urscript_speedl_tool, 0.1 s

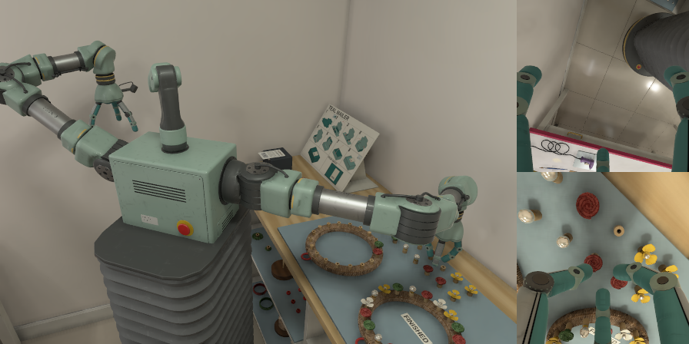R 532 753 841, -1 100 0, 45 0 -89, 28, tips 0 -22 147, 19 11 146, -19 11 146. L -508 459 1203, 0 100 0, 94 0 -34, 142, tips 0 82 147, 71 -41 147, -71 -41 147. Base. Camera 1657, 0 48 88, 100 1 0

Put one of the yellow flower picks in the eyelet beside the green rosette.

speedl(in_tool([0.095, 0.102, 0.040, -0.01, 0.00, 0.22]), a=5) # right
rq_move(204) # right
set_thumb([0.000, 0.000, 0.000]) # right
set_index([0.000, 0.000, 0.000]) # right
set_middle([0.000, 0.000, 0.000]) # right
speedl(in_tool([0.000, 0.000, 0.000, 0.00, 0.00, 0.00]), a=5) # left
rq_move(0) # left
set_thumb([0.000, 0.000, 0.000]) # left
set_index([0.000, 0.000, 0.000]) # left
set_middle([0.000, 0.000, 0.000]) # left
set_base([0.000, 0.000, 0.00])
